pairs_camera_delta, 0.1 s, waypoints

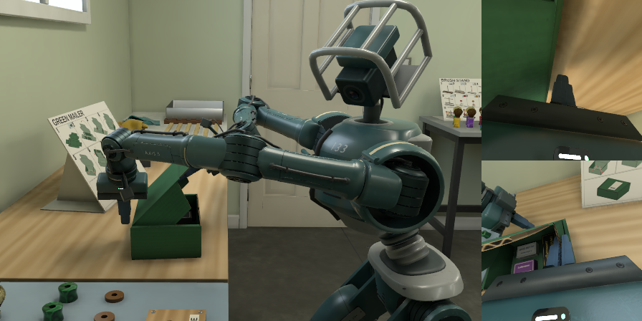R -161 42 1306, -86 51 2, -9 -20 97, 3. L -279 139 1198, -6 84 55, -99 0 -12, 0. Base. Camera 481, 2 -97 -23

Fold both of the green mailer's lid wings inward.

R: position x=-1 y=+1 z=+1 rotation rx=+0.1 ry=+0.3 rz=-1.2 grip=+19 | L: position x=+0 y=+0 z=+0 grip=+1 | base forward=+0 left=+0 turn_left=+0.0
